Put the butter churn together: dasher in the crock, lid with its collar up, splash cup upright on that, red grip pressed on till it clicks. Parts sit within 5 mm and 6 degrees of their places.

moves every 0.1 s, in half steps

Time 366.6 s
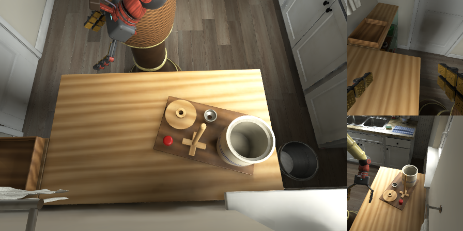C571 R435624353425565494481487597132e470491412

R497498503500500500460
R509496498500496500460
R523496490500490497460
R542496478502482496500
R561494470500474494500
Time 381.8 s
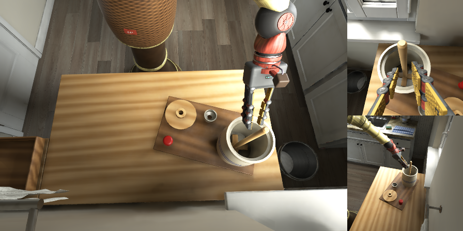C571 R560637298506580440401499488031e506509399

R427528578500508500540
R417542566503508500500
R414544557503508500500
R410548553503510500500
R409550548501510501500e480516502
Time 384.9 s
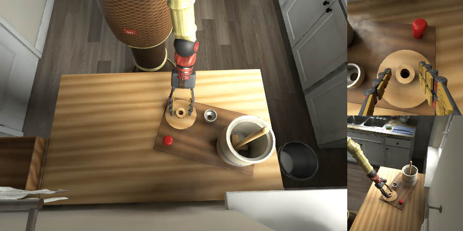C571 R507690323495581442400500509062e490538399

hold
hold
R498496504500500500460
R498496504500500500460
R499496501500500500460
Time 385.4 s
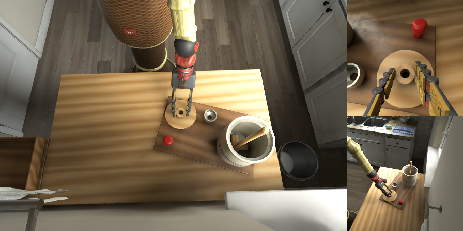C571 R507691323495581442400500509043e490538399

R499496501499500499490
R499496501499500499490
R497496503500500500490
hold
hold
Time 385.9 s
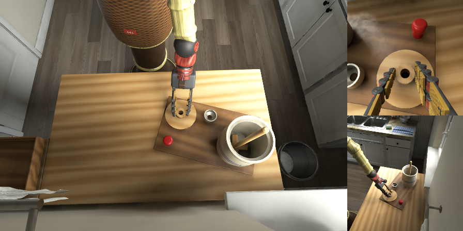C571 R507691323495581442400500509042e490538399

hold
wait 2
R500476503
R501454501499498499500
R503430497500496500500
R506414498500496500500
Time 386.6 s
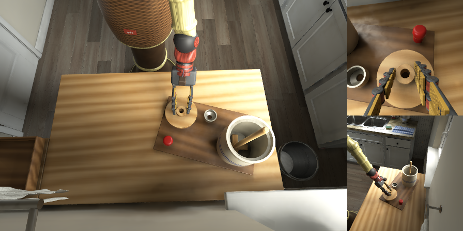C571 R507683323496581442400500507042e488532402

R513398491500496500500
R518394487499494501500
R522394483499494501500
R527394482500496500500
R532396479500496500500
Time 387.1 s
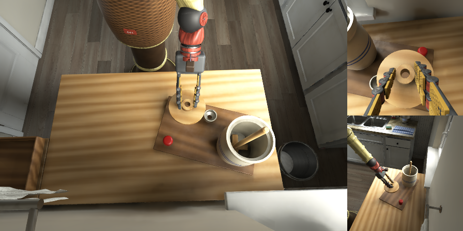C571 R512655319499581441400500503042e486511407

R535398477500494500500
R540400473500494500500
R544400471500496500500
R547406469500496500500
R553410466500494500500
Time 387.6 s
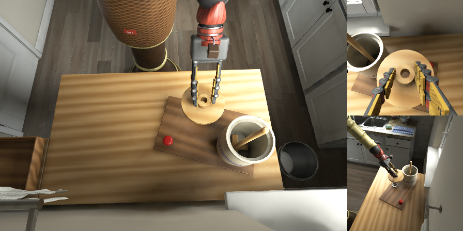C571 R524630312501581442400500498042e487494410

R557414462500494500500
R562418458497494500500
R568430456497494500500
R574440453499494499500
R578456449500494500500
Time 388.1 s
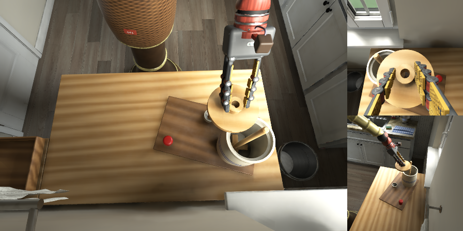C571 R542611300504581442400500493042e491491409

R581472447499494499500
R575492452
R562502461497496500500
R543508473497496500500
R525504486
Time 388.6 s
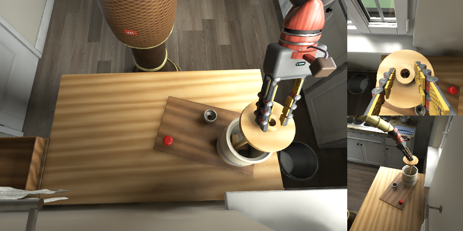C571 R561610287505582442401499489042e501500400

R507500496
hold
hold
hold
R500506503
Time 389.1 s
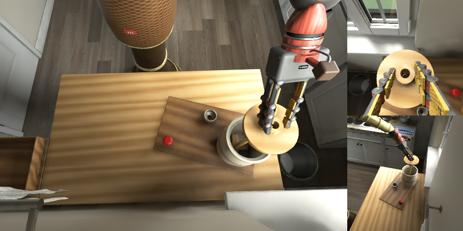C571 R562610286506581442401500489042e502501399

R500516503
R498520504
R497518505
R497526505
R496538504
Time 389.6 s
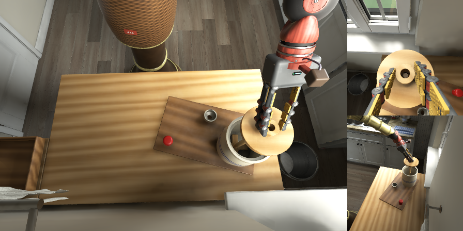C571 R562617286506581442401499489042e503504397

R497552503
R500564503
R498570504
R498566504
R497558505
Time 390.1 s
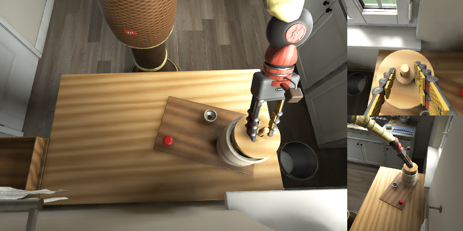C571 R563635286506581442401499489042e508513392

R497546505
R496534504
R496524504
R497520505
R498516504500500500514
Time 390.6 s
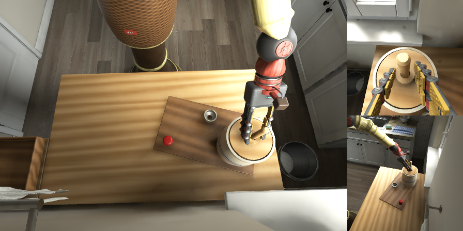C571 R562645286506581442401499489042e510519389

R498508504
hold
hold
hold
hold
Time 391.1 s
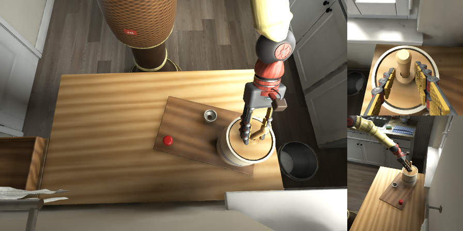C571 R563647286506581442401499489046e511520388

hold
hold
hold
hold
R496488520499500499528
R494476538
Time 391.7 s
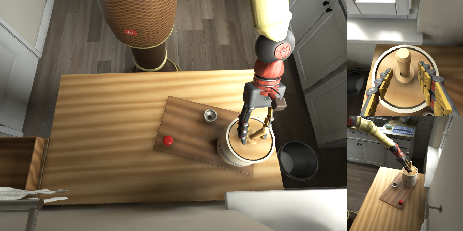C571 R562647287506581442401500489056e510519389

R489464560
R484462578
R471482590
R456506592
R447534585
